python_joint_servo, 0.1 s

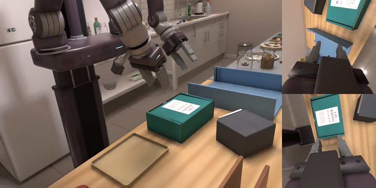R joints 3 40 10 92 -141 -46 60, 505 -110 1047, 1 45 -89, 100 -4 -1, 50. L joints -6 15 36 125 4 -37 -90, 453 156 1033, 67 -3 -74, -74 3 -67, 50. Torso joints 815. Base. Camera 905 -606 1283, -64 67 -39, 75 66 -9
right.servo_j([0.050, 0.690, 0.174, 1.602, -2.463, -0.808, 1.052])
right.gripper.move(0.050)
left.servo_j([-0.106, 0.254, 0.621, 2.176, 0.067, -0.642, -1.579])
left.gripper.move(0.050)
torso.move(0.815)
base.move(0.000, 0.000, 0.000)

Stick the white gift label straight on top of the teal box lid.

finish()
